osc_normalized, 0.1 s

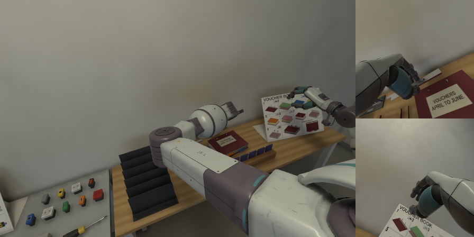R 695 -308 334, 81 14 -57, 56 9 82, 24, tips 21 36 154, 34 80 155, 9 80 155. L 835 85 130, 7 3 -100, -96 -28 -8, 12, tips 22 -40 153, 33 -72 154, 9 -72 154. Base. Camera 10 429 822, 83 -11 -55, -20 -97 -10

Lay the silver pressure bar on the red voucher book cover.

[0.000, 0.000, 0.000, 0.000, 0.000, 0.000, 0.60, 0.000, 0.000, 0.000, 0.000, 0.000, 0.000, 0.000, 0.000, 0.000, 0.010, -0.017, -0.042, 0.000, 0.000, 0.000, 1.00, 0.000, 0.000, 0.000, 0.000, 0.000, 0.000, 0.000, 0.000, 0.000, 0.000, 0.000, 0.000]
